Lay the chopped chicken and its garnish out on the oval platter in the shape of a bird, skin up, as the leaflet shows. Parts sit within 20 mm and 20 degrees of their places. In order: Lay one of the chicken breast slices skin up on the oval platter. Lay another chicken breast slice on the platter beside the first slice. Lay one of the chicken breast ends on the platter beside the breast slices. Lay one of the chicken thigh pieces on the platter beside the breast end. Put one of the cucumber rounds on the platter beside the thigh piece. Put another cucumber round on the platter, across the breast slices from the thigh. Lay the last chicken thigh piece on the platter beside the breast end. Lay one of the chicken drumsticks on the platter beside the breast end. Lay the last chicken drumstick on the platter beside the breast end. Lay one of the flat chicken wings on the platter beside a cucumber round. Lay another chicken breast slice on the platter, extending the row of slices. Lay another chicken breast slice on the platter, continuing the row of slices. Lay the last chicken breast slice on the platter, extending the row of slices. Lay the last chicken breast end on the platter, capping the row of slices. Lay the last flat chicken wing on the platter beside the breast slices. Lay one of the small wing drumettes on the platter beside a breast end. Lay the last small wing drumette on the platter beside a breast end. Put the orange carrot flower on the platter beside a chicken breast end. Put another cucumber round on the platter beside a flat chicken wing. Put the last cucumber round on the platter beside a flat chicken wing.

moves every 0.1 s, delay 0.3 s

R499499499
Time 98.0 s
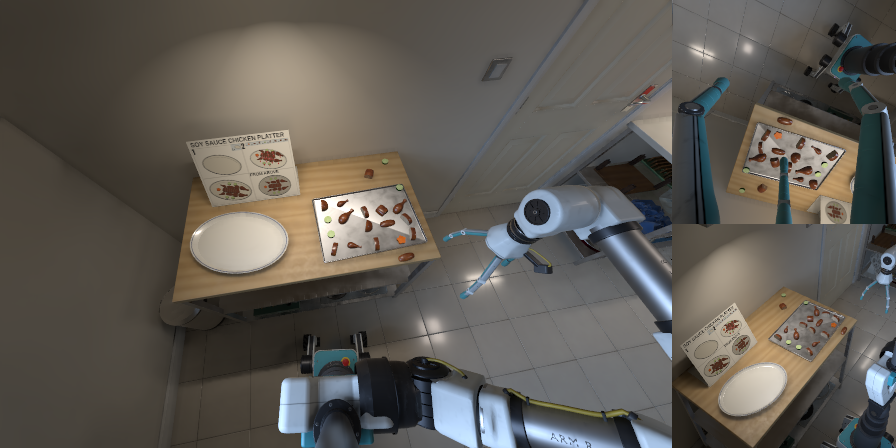C561 R591653306500600500400500496175t500404700i583548700m417548700e614584220

hold
R499500499e504500501
Re505497501
Re506493501
Re506490501
Re507488502
Re508486503
Re509484503
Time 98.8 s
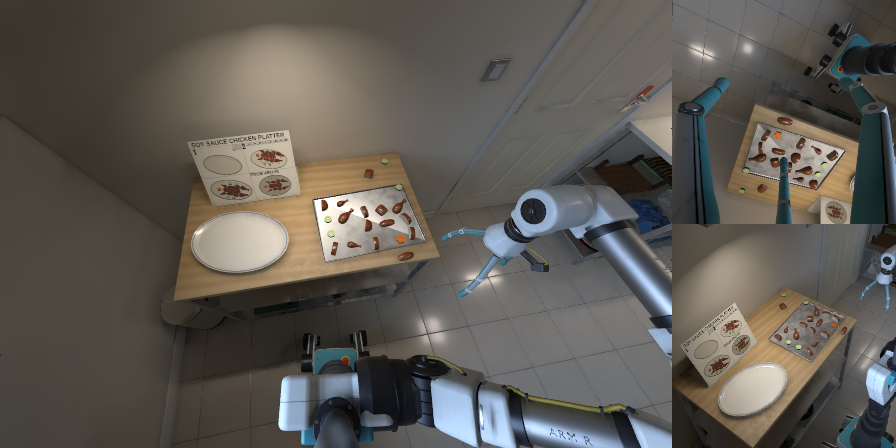C561 R591656308500600500400500496175t500404700i583548700m417548700e614585222

Re509482503
Re509482503
Re509482504
Re509482504
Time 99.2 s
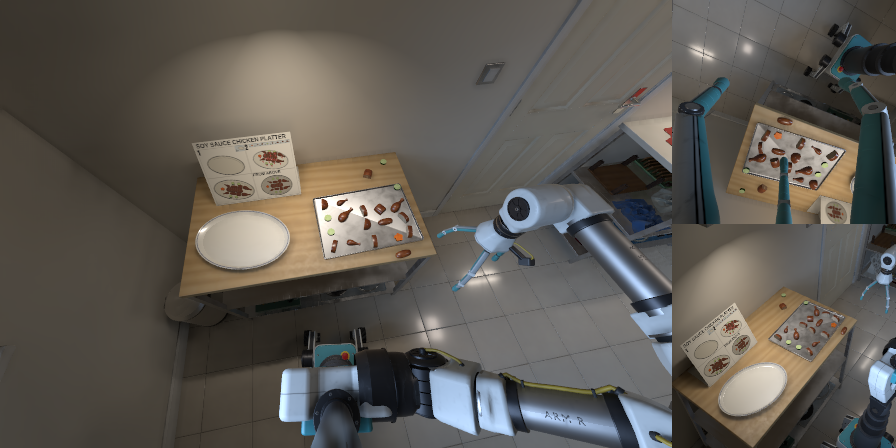C561 R591661313500600500400500496175t500404700i583548700m417548700e616585227

Re509483504
Re508485504
Re507487503
R499498499e506489502
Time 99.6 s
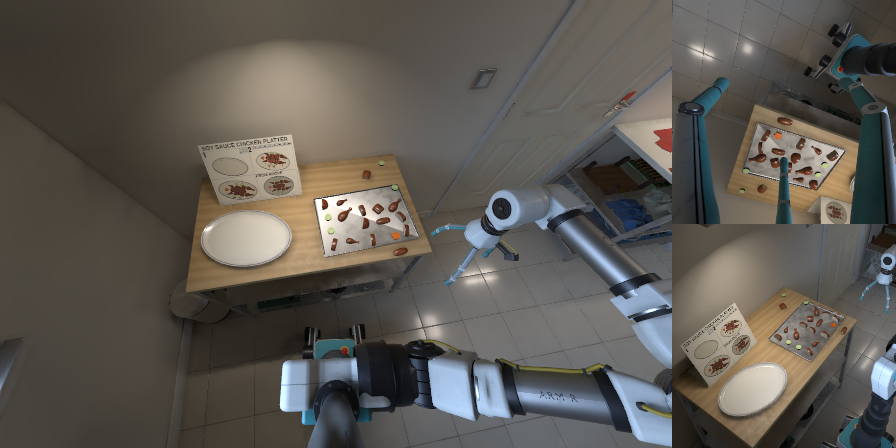C561 R591671320500600500400500496175t500404700i583548700m417548700e617588235

Re505492502
R498497499
hold
hold
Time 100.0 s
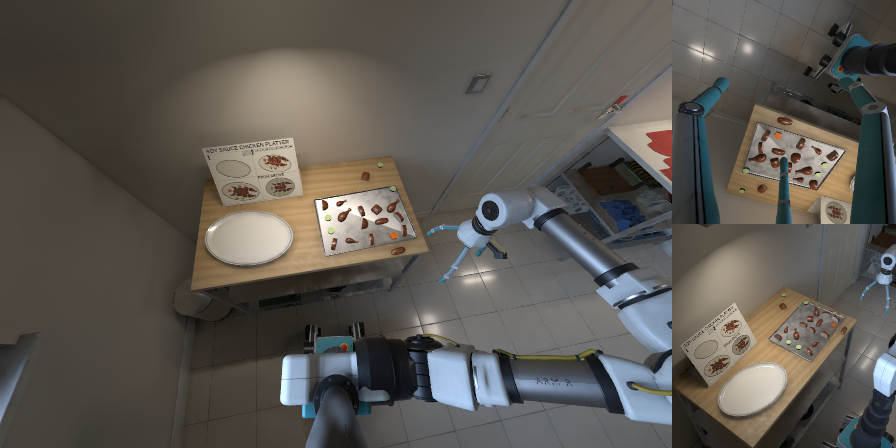C561 R591679324500600500400500496175t500404700i583548700m417548700e619589241

R499498499
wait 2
Rt500503499i497498499m503498499
Ri487492504m513492504
Rt500505499i478488506m522488506
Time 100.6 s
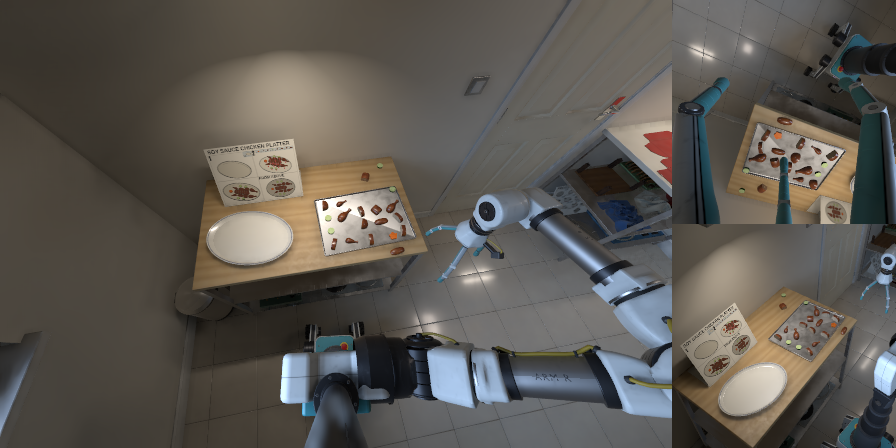C561 R591681325500600500400500496175t500404700i583548700m417548700e619590242

Rt500508500i478488505m522488505
Rt500510501i478488504m522488504
Rt500511501i478487502m522487502
Rt500509501i478487501m521487501
